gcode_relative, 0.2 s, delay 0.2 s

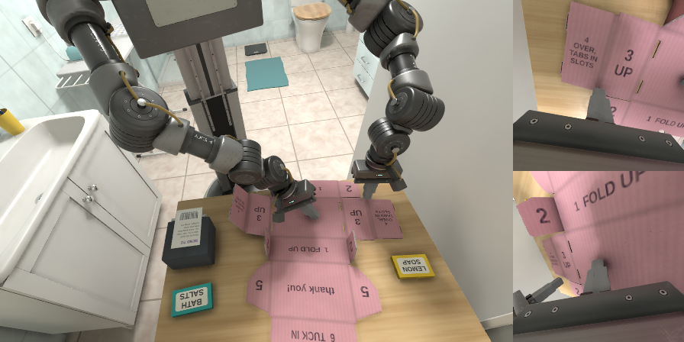R 542 122 16, 35 48 -81, -34 -73 -59, 0. L 557 291 30, 7 -5 -100, -42 -91 1, 0. Base. Camera 835 -93 645, -63 15 -76, 36 92 -12

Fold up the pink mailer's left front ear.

T1 G91 G1 X0.0 Y0.0 Z0.0 A0.0 B0.0 C0.0 S0.3
T2 G91 G1 X-2.3 Y1.0 Z-1.0 A0.0 B0.0 C0.0 S0.4
